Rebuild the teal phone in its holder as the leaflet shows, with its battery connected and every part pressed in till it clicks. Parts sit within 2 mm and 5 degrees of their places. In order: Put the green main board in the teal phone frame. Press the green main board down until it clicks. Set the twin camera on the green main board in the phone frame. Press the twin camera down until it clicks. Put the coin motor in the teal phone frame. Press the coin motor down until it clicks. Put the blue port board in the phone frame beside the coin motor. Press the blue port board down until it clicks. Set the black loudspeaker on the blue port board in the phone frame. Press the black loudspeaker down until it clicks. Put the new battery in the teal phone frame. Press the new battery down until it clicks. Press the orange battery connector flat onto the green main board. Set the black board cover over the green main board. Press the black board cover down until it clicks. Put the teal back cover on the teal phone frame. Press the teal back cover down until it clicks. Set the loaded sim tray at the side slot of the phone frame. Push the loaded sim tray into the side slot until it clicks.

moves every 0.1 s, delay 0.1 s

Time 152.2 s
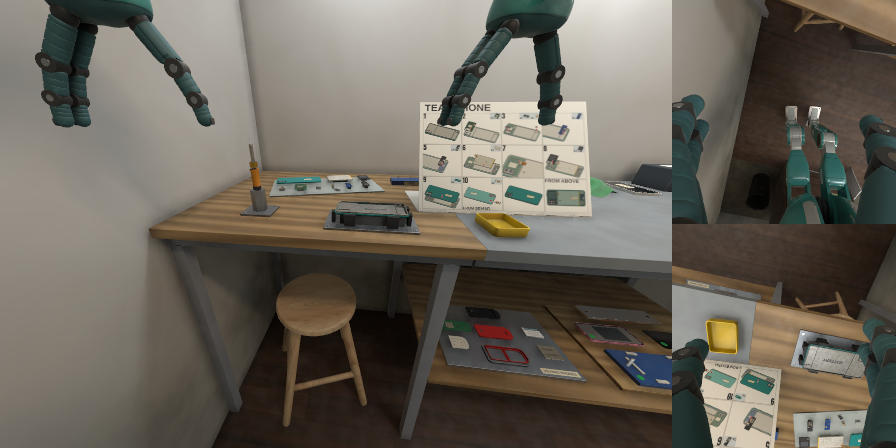C525 R555497338499600500401499487126t500425646i512574647m488574647e606450285 L438498328500600499599500514126t500575645i512426647m488426647e397468272

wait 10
B502500497
B508501488
B517501475
B526501463
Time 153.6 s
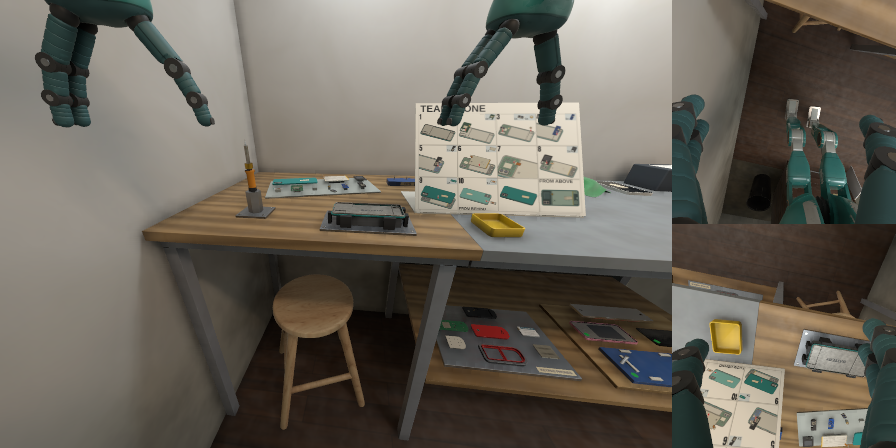C525 R555497338499600501401499487126t500425646i512574647m488574647e606451285 L438498328500600500599500514126t500575645i512426647m488426647e396468270

B534502452
B540502442
B545502435
B549501429
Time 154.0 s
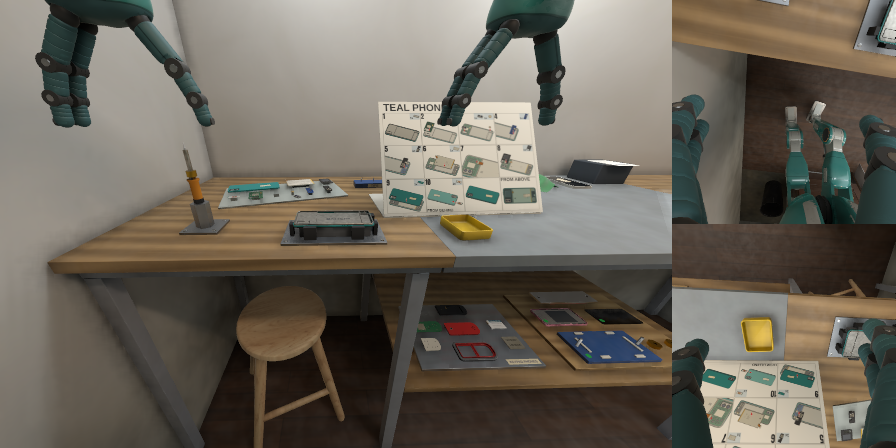C525 R555497338499600501401499487126t500425646i512574647m488574647e607450285 L438498328500600499599500514126t500575645i512426647m488426647e397468273

B552501425
B553501423
B553501423
B551501426
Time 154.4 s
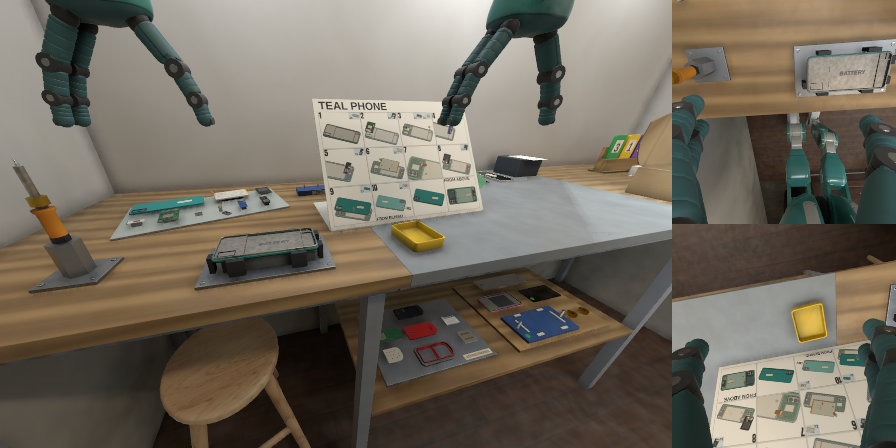C525 R555497338499600501401499487126t500425646i512574647m488574647e605450285 L438498328500600499599500514126t500575645i512426647m488426647e396468267

B548501430
B544501437
B538501445
B531501454
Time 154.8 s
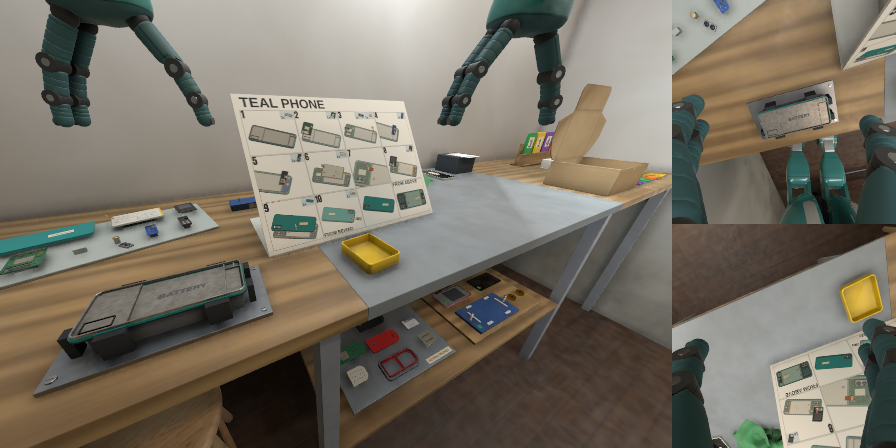C525 R555497338499600500401499487126t500425646i512574647m488574647e607450284 L438499328500600499599500514126t500575645i512426647m488426647e397468272

B523501465
B515501477
B507501490
hold
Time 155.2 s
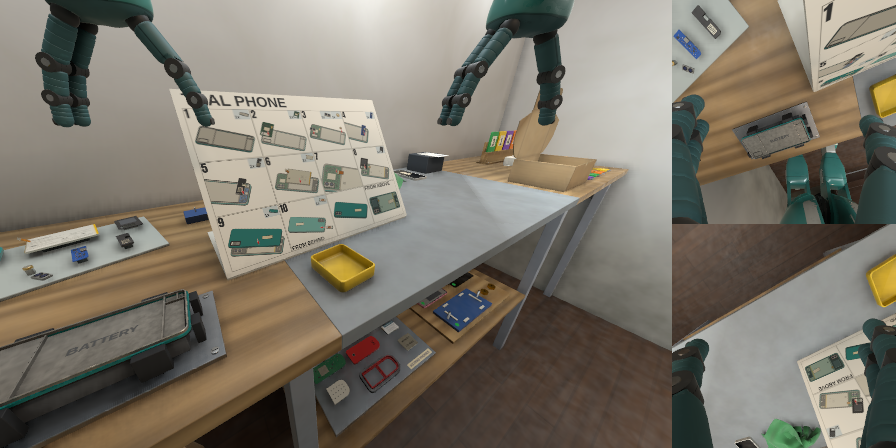C525 R555498338499600500401499487126t500425646i512574647m488574647e606450284 L438499328500600499599500514126t500575645i512426647m488426647e397468272

hold
hold
hold
hold
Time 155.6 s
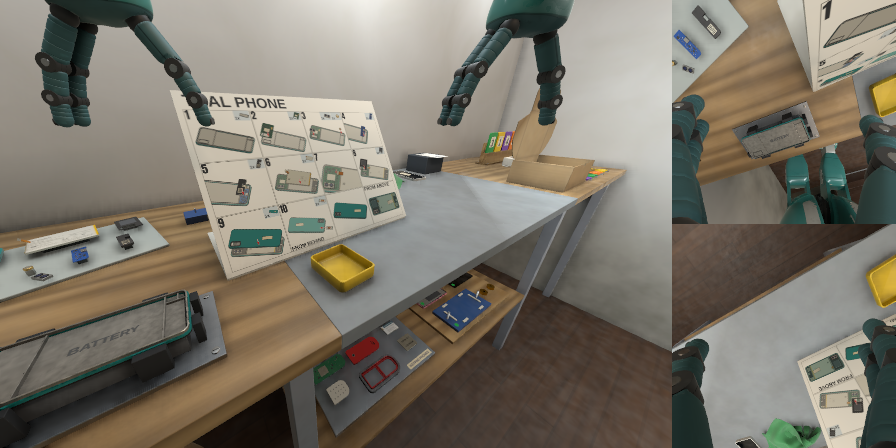C525 R555497338499600500401499487126t500425646i512574647m488574647e606450285 L438498328500600499599500514126t500575645i512426647m488426647e397468272

hold
hold
hold
Le498493498
Le495484496
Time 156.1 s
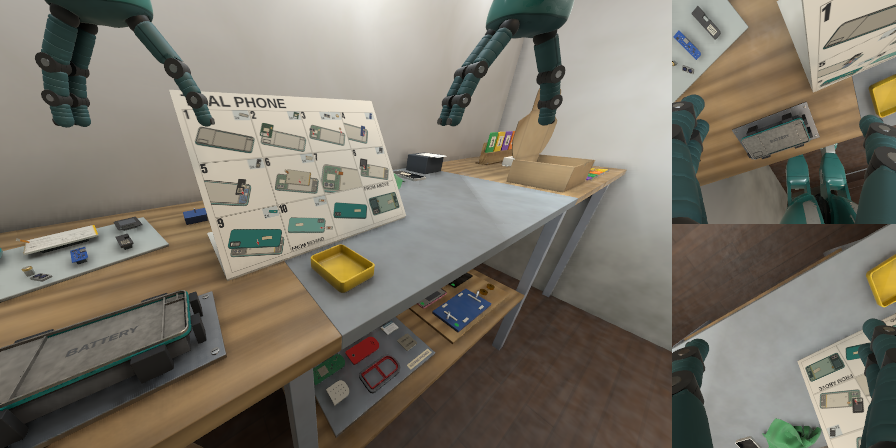C525 R555497338499600500401499487126t500425646i512574647m488574647e606450285 L438499328500600499599500514126t500575645i512426647m488426647e397467272

Le494479495
Le495480496
Le496479496
Le497479495
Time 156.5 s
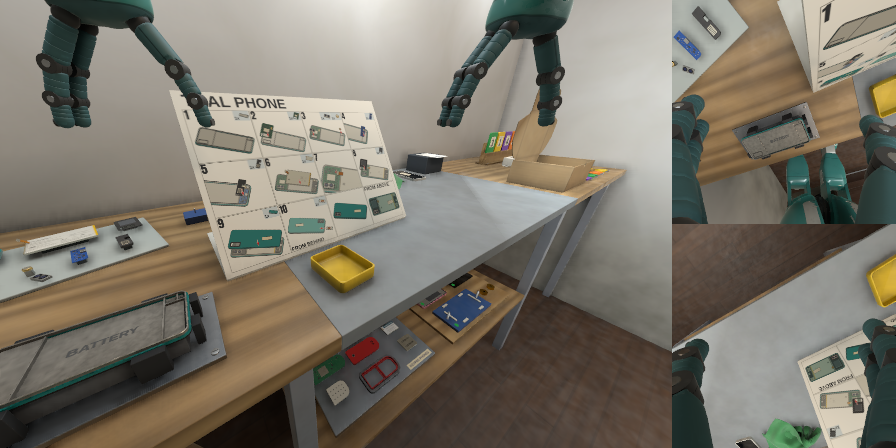C525 R555498338499600500401499487126t500425646i512574647m488574647e606450285 L438499328500600499599500514126t500575645i512426647m488426647e394458270

Le498483496
L500500500
hold
hold
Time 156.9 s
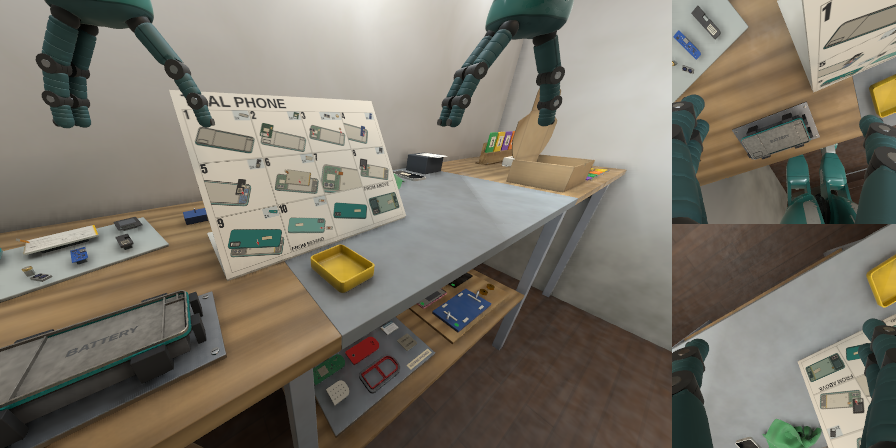C525 R555497338499600500401499487126t500425646i512574647m488574647e606450285 L438499328500600499599500514126t500575645i512426647m488426647e394454269

hold
hold
L497500498500504500500t500492500i500508500m500508500
L492500497500508500500t500488500i500512500m500512500
L483500494500515500500t500489500i500511500m500511500
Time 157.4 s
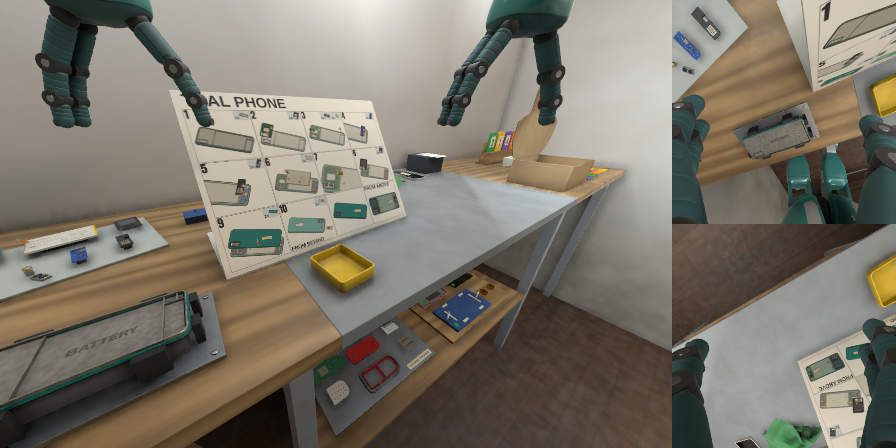C525 R555497338499600500401499487126t500425646i512574647m488574647e606450285 L437499327500600499600500510123t500571646i512431647m488431647e393454268

L476500491500523500500t500491500i500511500m500511500
L469500488500530500500t500493500i500511500m500511500
L464500486500534500500t500494500i500511500m500511500
L463500485500536500500t500494500i500511500m500511500
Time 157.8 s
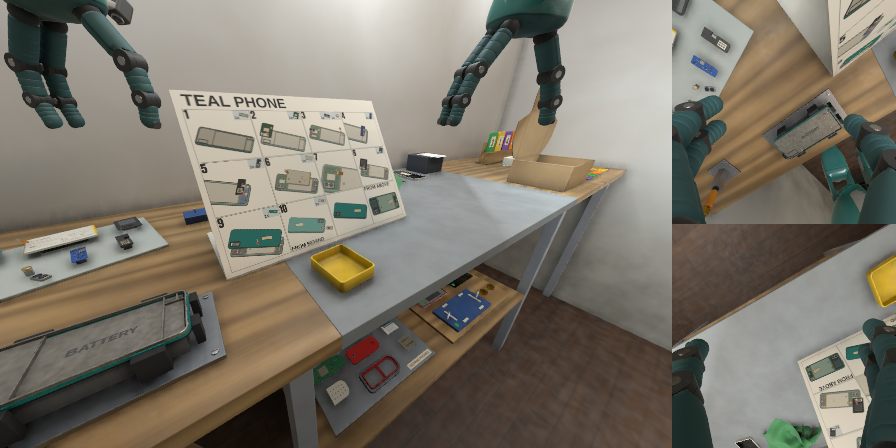C525 R555497338499600500401499487126t500425646i512574647m488574647e606450285 L426499323500600500596500473097t500559646i512445647m488445647e384455261

L462500485500536501500t500494499i500511497m500511497e479497475
L462500485500536501500t500493499i500511493m500511493e481496475
L463499485499537500500t500492499i500512487m500512487e482498475
L463500485499537500500t500491498i500512487m500512487e484499476
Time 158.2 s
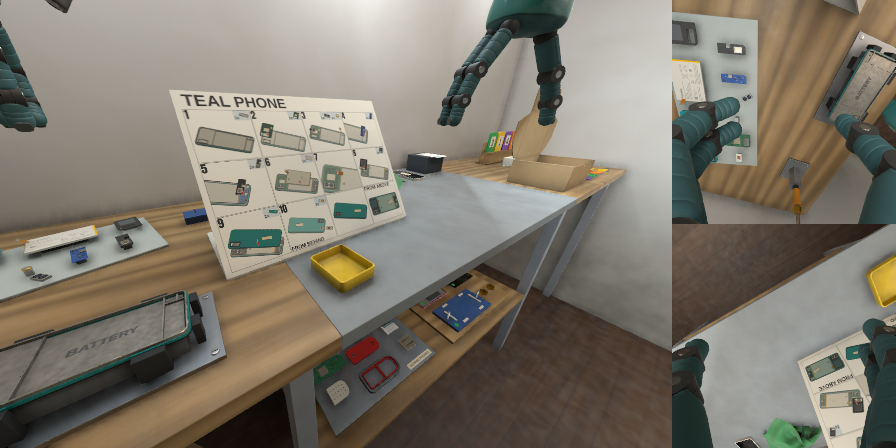C525 R555497338499600500401499487126t500425646i512574647m488574647e606450285 L407498316500600500564500423071t500550645i512462640m488462640e375454250

L462501486500537500500t500491494i500504493m500504493
L462499486500537500500t500491491i500504495m500504495
L462500485500537501500t500489488i500503498m500503498
L462500485500537501500t500488493i500502499m500502499
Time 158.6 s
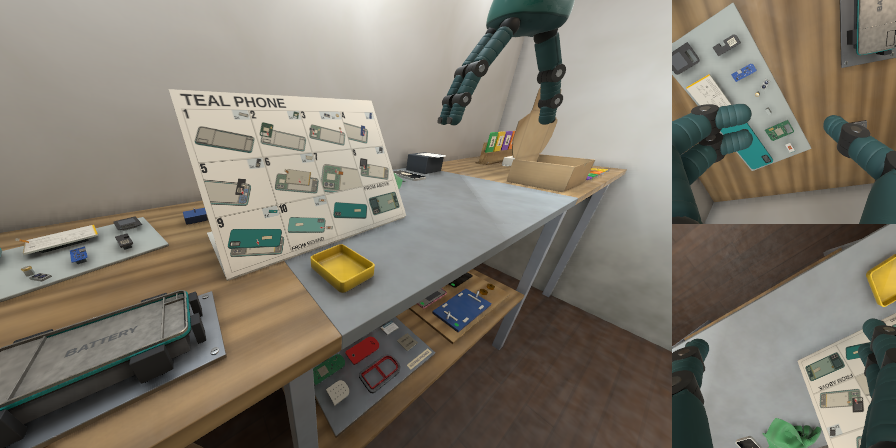C525 R555497338499600500401499487126t500425646i512574647m488574647e607450285 L393498310500600500521500402054t500539638i512468632m488468632e369454239

L462500486499537500500t500484497i500511496m500511496
L464500486499537500500t500502501i500501500m500501500
L466501486500537500500t500503497i500499500m500499500
L470504488500536501500t500504496
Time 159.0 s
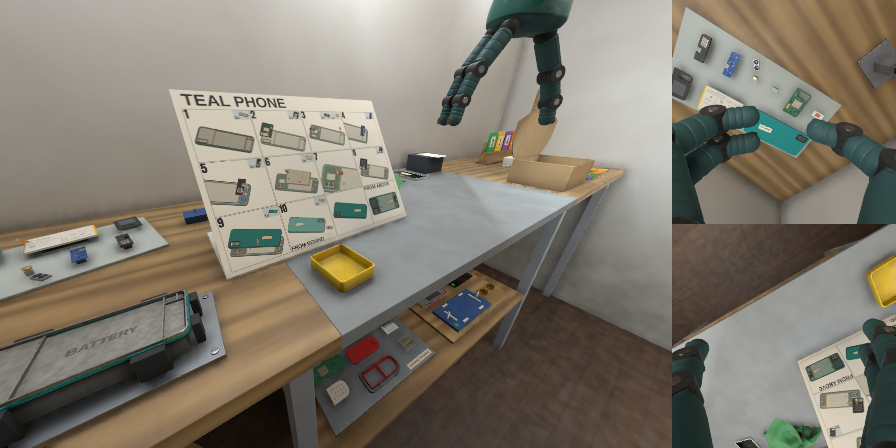C525 R555497338499600500401499487126t500425646i512574647m488574647e607450285 L377498304500600500466500406038t500529633i512474630m488474630e366453230

L476509491500533501500t500494497i500505498m500505498
L481525494500521500500t500501500i500499500m500499500e497500490
L484541494t500501500e496506490
L491547496e497509496
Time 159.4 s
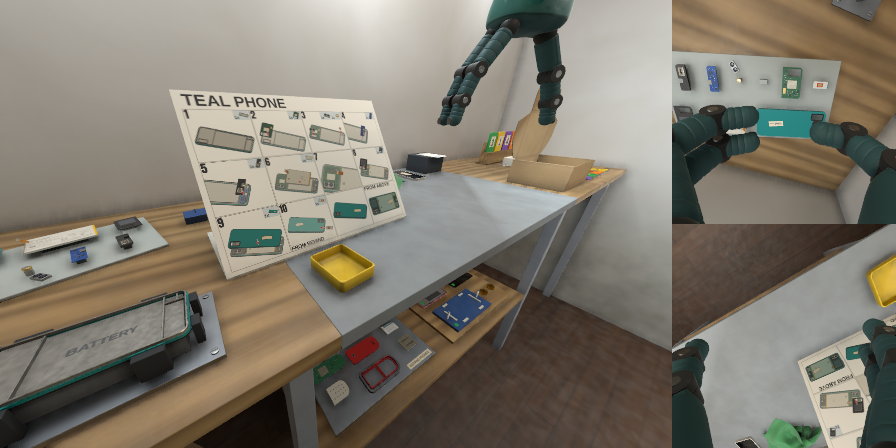C525 R555497338499600500401499487126t500425646i512574647m488574647e607450285 L366508300500600500433500425041t500530630i512472630m488472630e364454225

L497545499e498512499
L500530501t500500499
L501523499
L500510500
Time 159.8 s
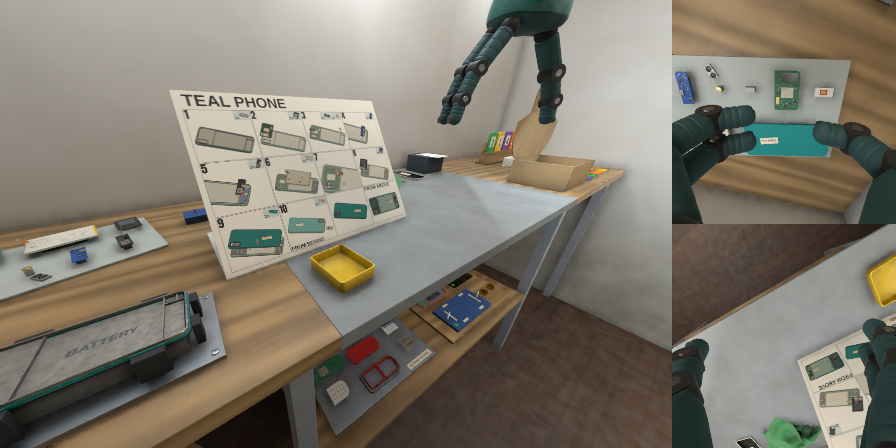C525 R555497338499600500401499487126t500425646i512574647m488574647e606450285 L365523299500600500434500425043t500531630i512471630m488471630e364458225

hold
hold
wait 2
L500504500
L500511500
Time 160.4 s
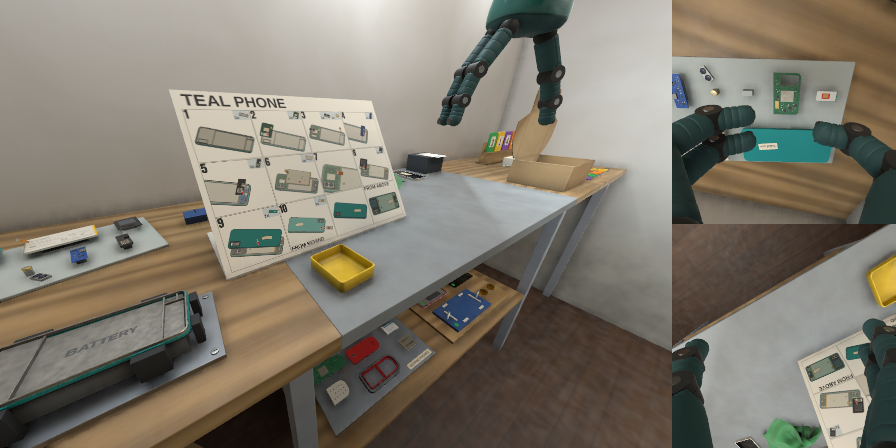C525 R555497338499600500401499487126t500425646i512574647m488574647e606450285 L365525299500600500434500425043t500531629i512471630m488471630e364458224

L500523499
L499532499500499500500
L499536499
L499535499500499500500
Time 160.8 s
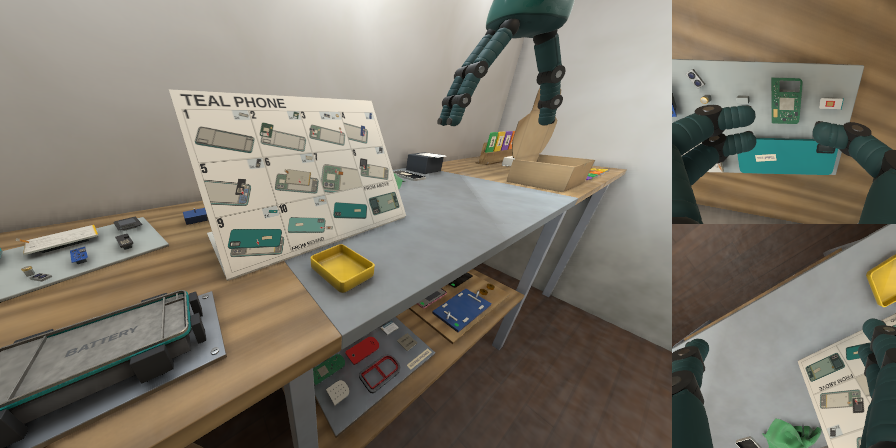C525 R555497338499600500401499487126t500425646i512574647m488574647e607450285 L365537299500600500434500425043t500531629i512471630m488471630e364463226

L499526498
L499516499500499500500
hold
L500502500
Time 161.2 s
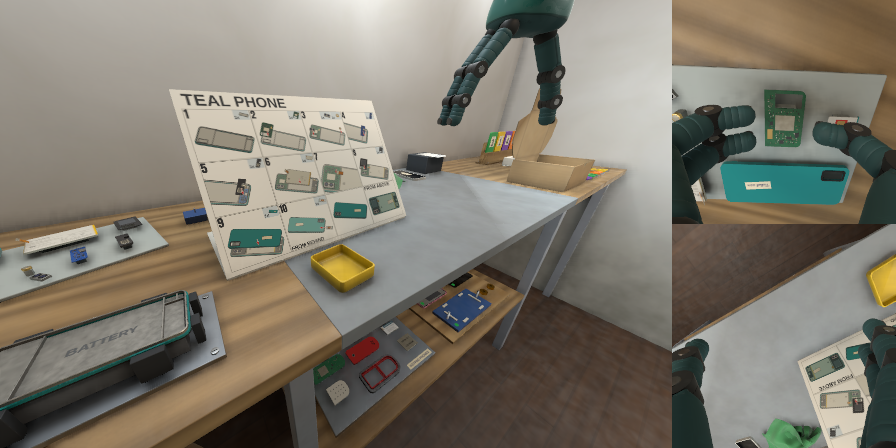C525 R555497338499600500401499487126t500425646i512574647m488574647e607450285 L364545298500600500435500424043t500531629i512471630m488471630e364466226

hold
hold
L500502500
L500505500
L500509500
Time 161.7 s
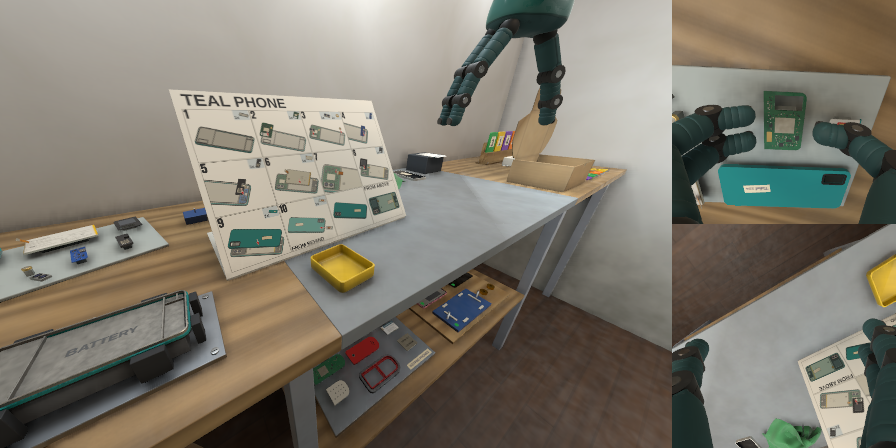C525 R555497338499600500401499487126t500425646i512574647m488574647e606450285 L364546298500600500435500424043t500531629i512471630m488471630e364467226

L500512500
L500513500
L500511500
L500507500
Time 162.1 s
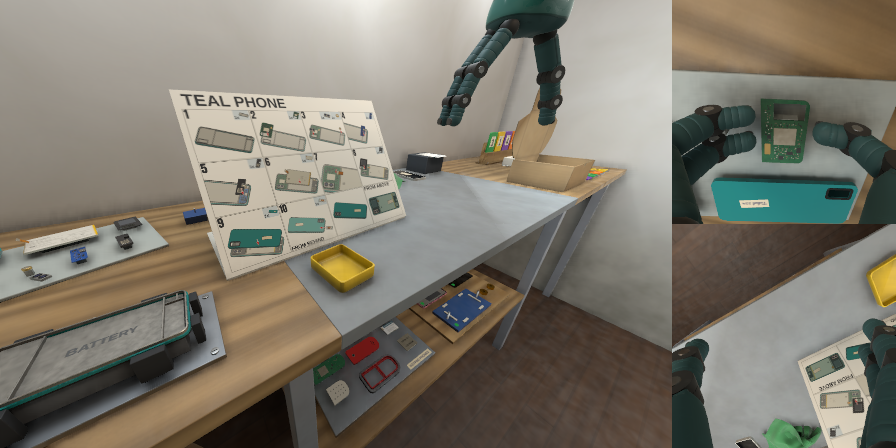C525 R555497338499600500401499487126t500425646i512574647m488574647e606450285 L364552298500600500435500424043t500531629i512471630m488471630e364469227

L500505500
hold
hold
Lt500495500i500504500m500504500
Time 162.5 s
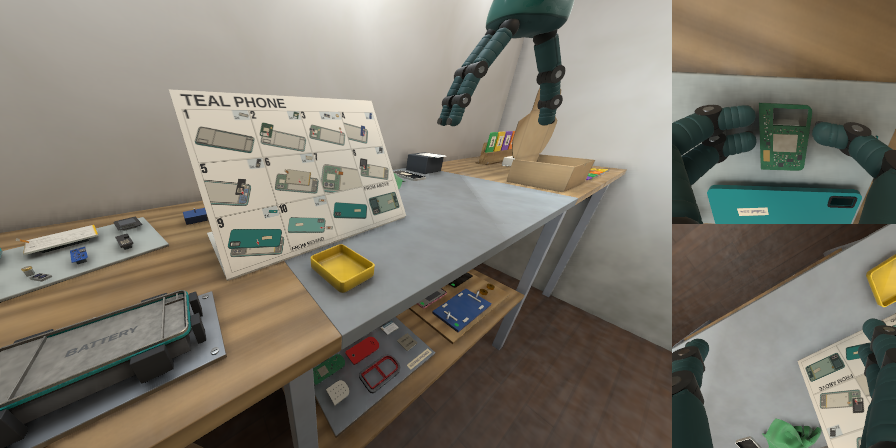C525 R555497338499600500401499487126t500425646i512574647m488574647e607450285 L364553298500600500435500424043t500531629i512471630m488471630e364470228

Lt500494500i500505500m500505500
hold
Lt500497500i500505500m500505500
Lt500502500i500500501m500500501
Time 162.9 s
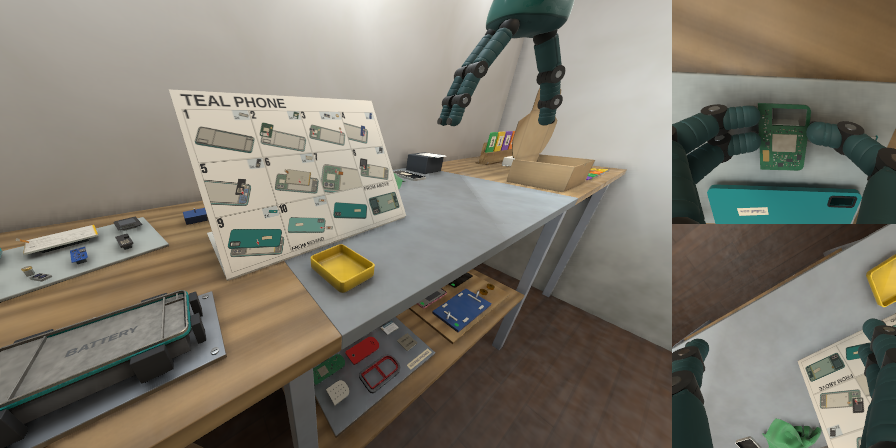C525 R555497338499600500401499487126t500425646i512574647m488574647e606450285 L364553298500600500435500424034t500526630i512475630m488475630e364470227

Lt500500499i500501500m500501500
Lt500499498i500501499m500501499
hold
Lt500497499i500503499m500503499
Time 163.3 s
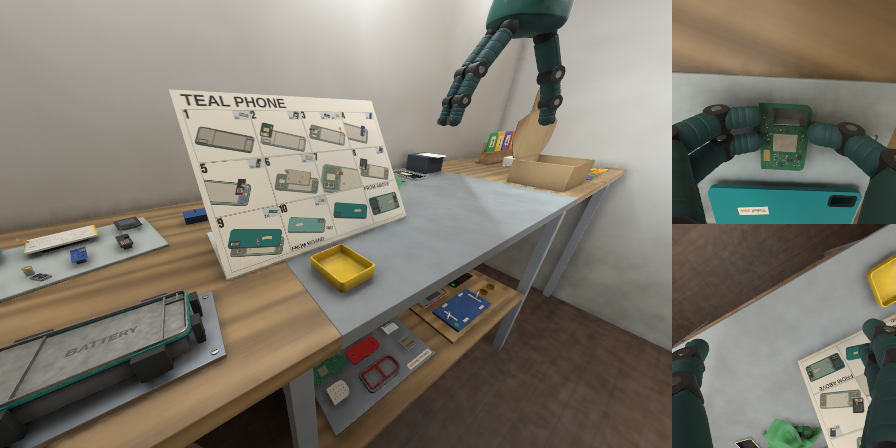C525 R555497338499600500401499487126t500425646i512574647m488574647e606450285 L364553298500600500435500424033t500526628i512476630m488476630e364470227

Lt500497500
hold
hold
L500499500
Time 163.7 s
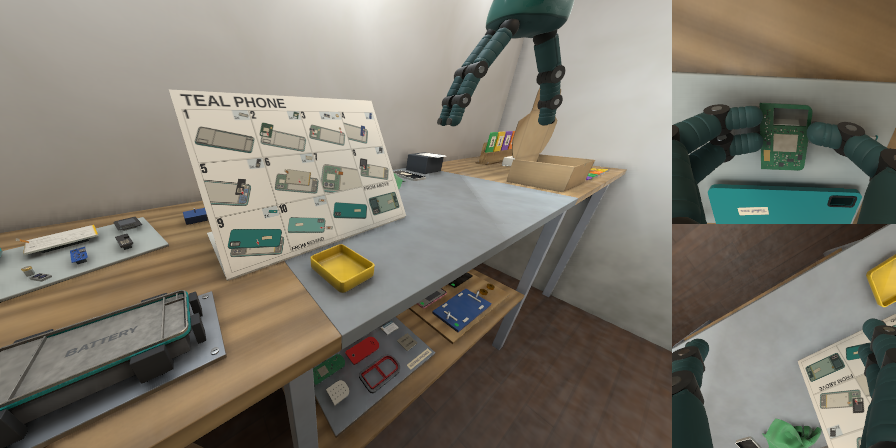C525 R555497338499600500401499487126t500425646i512574647m488574647e606450285 L364553298500600500435500424033t500526629i512476630m488476630e364470227

L500498500
L500497500
L500495500
L500492500
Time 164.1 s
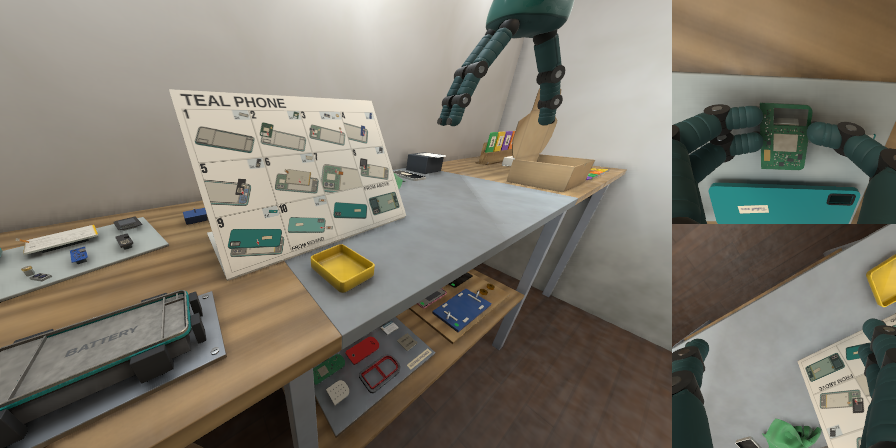C525 R555497338499600500401499487126t500425646i512574647m488574647e606450285 L365551298500600500435500424033t500526629i512476630m488476630e364469227

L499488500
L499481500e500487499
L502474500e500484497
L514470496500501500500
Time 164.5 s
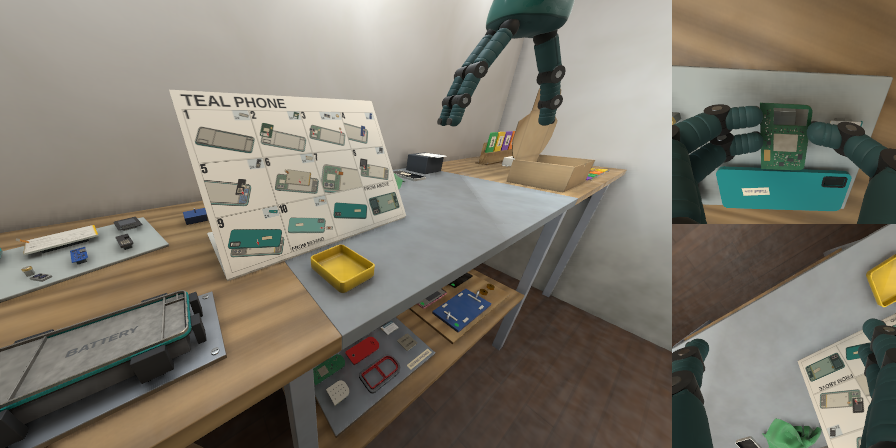C525 R555497338499600501401499487126t500425646i512574647m488574647e606450284 L365544298500600500435500424033t500526629i512476630m488476630e364465226

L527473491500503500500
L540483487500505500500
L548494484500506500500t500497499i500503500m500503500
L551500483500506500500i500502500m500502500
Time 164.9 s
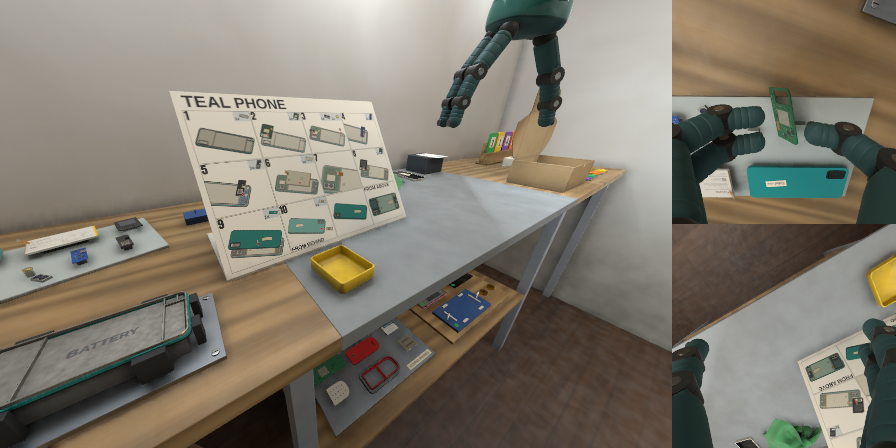C525 R555498338499600500401499487126t500425646i512574647m488574647e606451285 L383536292499600500429500429027t500523628i512479630m488479630e363460222

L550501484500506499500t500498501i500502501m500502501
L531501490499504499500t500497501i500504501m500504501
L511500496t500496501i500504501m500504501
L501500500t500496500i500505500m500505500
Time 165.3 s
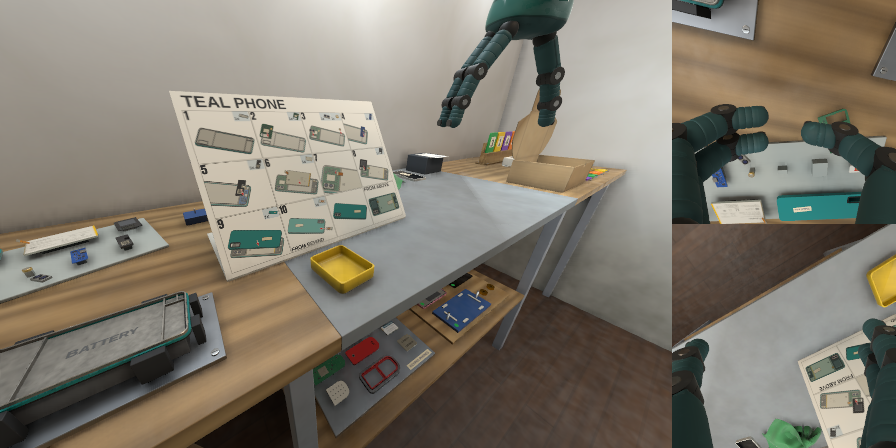C525 R555498338499600500401499487126t500425646i512574647m488574647e606451285 L394536288500600500426500432020t500520629i512483631m488483631e363460223

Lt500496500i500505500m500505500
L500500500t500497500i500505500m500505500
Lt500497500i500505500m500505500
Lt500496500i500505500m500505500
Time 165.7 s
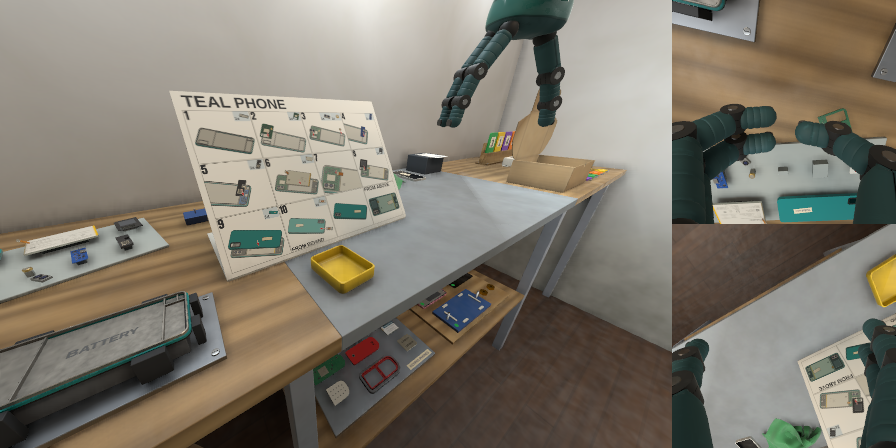C525 R555498338499600500401499487126t500425646i512574647m488574647e606451285 L394536289500600500426500432011t500516629i512488631m488488631e363460223

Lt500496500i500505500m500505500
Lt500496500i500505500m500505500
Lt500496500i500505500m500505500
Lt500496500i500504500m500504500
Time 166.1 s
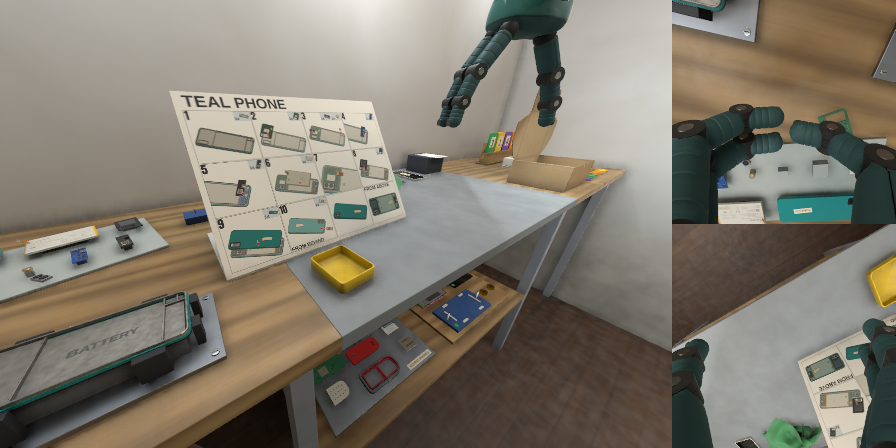C525 R555498338499600500401499487126t500425646i512574647m488574647e606451285 L394536289500600500426500432000t500511630i512494631m488494631e363460223

L498500499501499501500t500507500i500489500m500489500
L494502499501496501500t500516500i500480500m500479500
L486504498502490501500t500520500i500477500m500477500
L477506496505483503500
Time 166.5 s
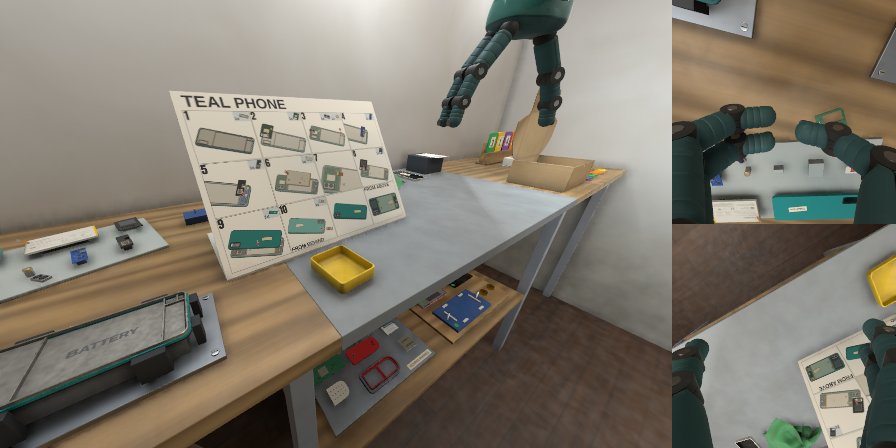C525 R555498338499600500401499487126t500425646i512574647m488574647e606451285 L390537288498600502434501425035t500527630i512475631m488475631e363460221

L470508494506478505500
L467512493506475505500
L468515495505478505500
L471519496503489503500
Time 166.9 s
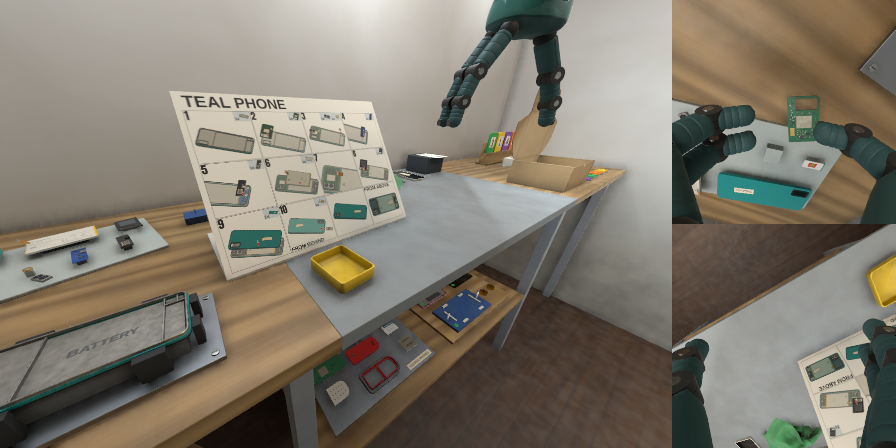C525 R555498338499600500401499487126t500425646i512574647m488574647e606451285 L378542286490599508459503409044t500532630i512470631m488470631e362457215

L477520497
L485515497500500500500
L493509498
hold
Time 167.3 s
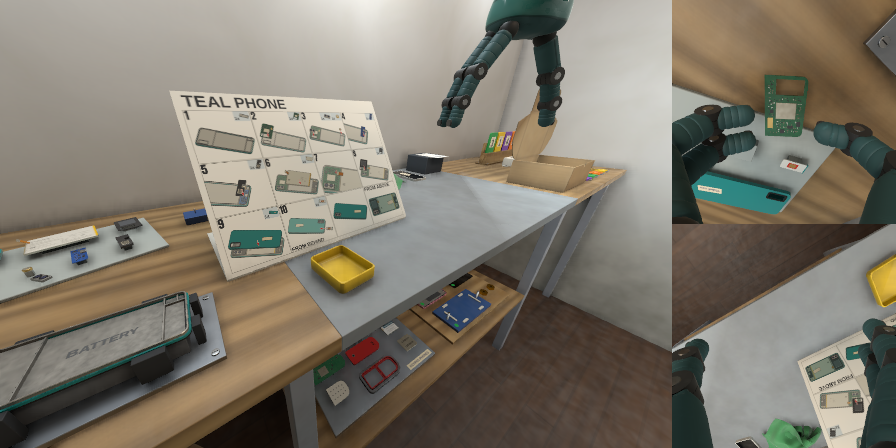C525 R555498338499600500401499487126t500425646i512574647m488574647e606451285 L370549284489599508461503408044t500532630i512470631m488470631e362459214

hold
L500500500
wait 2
L499504501
L499508502
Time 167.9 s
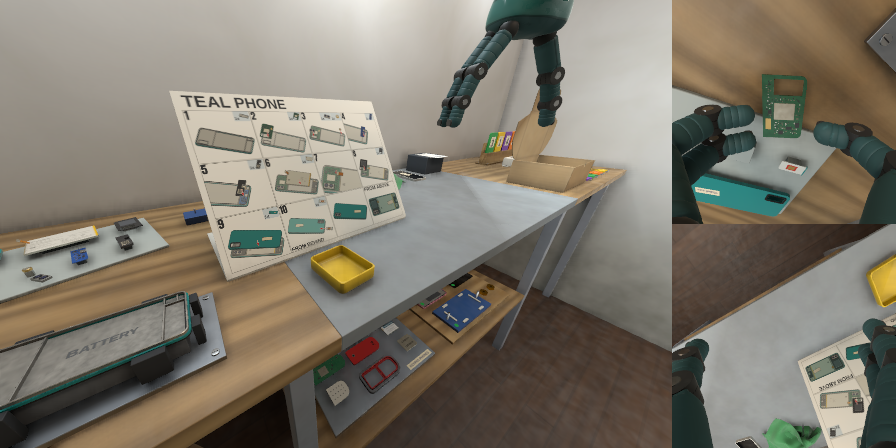C525 R555498338499600500401499487126t500425646i512574647m488574647e606451285 L370550285489599508461503408044t500532630i512470631m488470631e362459214

L499512502
L499513501
L498511501
L499507501
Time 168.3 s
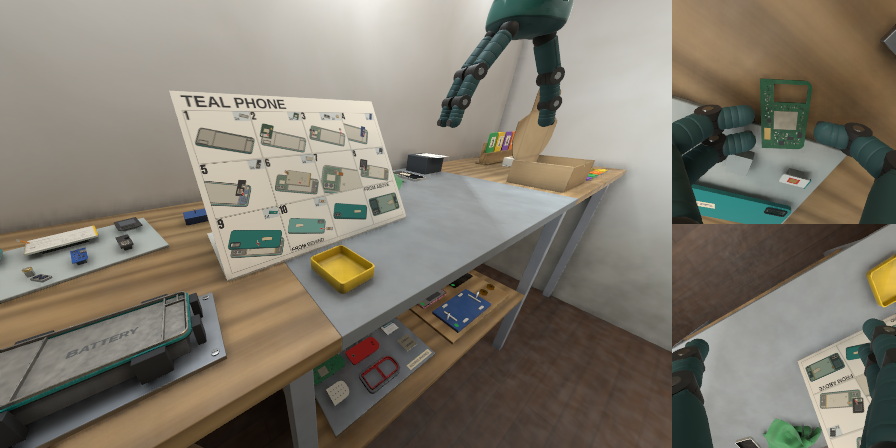C525 R555498338499600500401499487126t500425646i512574647m488574647e606451285 L370554285489599508461503408044t500532630i512470631m488470631e362462215

hold
L500501500
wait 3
L500501500
hold
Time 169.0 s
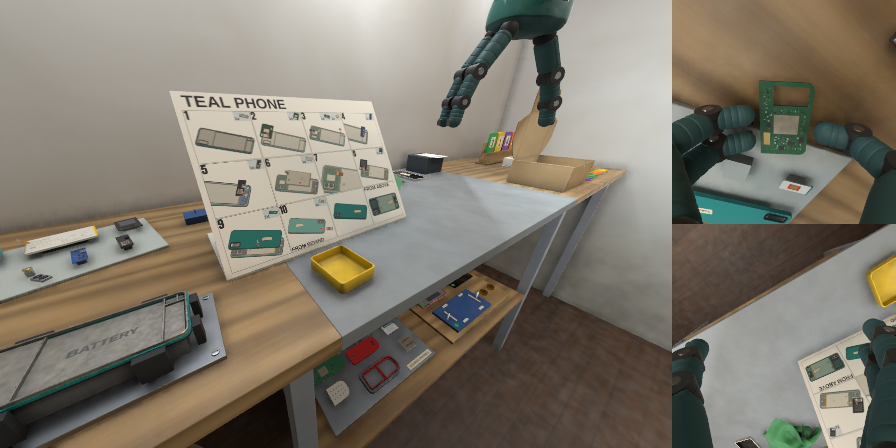C525 R555498338499600500401499487126t500425646i512574647m488574647e606451285 L370555285489599508461503408044t500532630i512470631m488470631e362463216

L500501500
Lt500497500i500505500m500505500
hold
Lt500495500i500505500m500505500
Lt500495500i500505500m500505500
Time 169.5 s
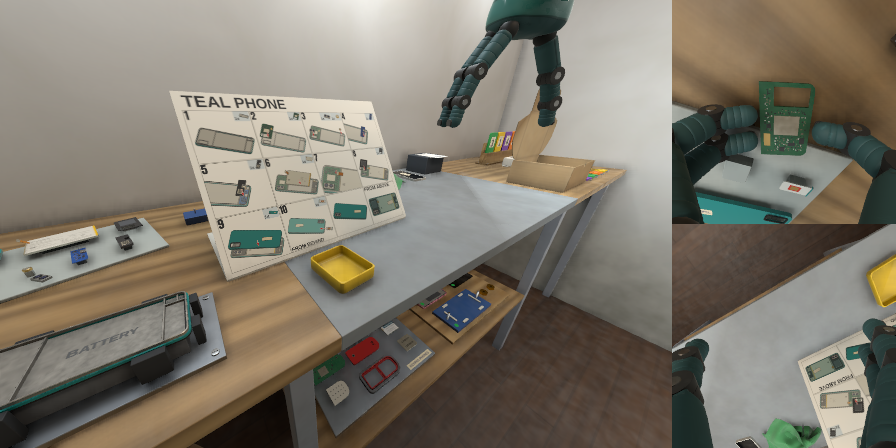C525 R555498338499600500401499487126t500425646i512574647m488574647e606451285 L370556285489599508461503408038t500529630i512474631m488474631e362463216

Li500505500m500505500
Lt500499500i500502500m500505500
L500501500t500500499i500501499m500501499
Lt500498498i500502498m500502498
hold
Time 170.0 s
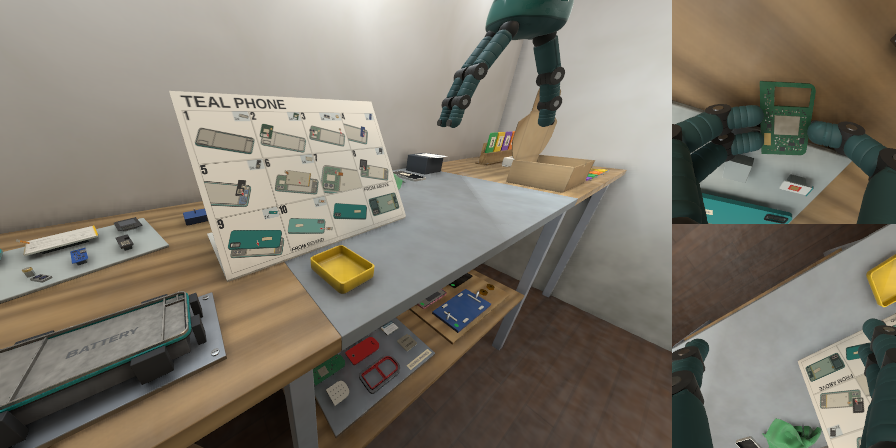C525 R555498338499600500401499487126t500425646i512574647m488574647e606451285 L370556285489599508461503408033t500527630i512477631m488477631e362463216

Lt500496499i500504499m500504499
L499501500
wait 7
L500500500
L500499499
L500498499
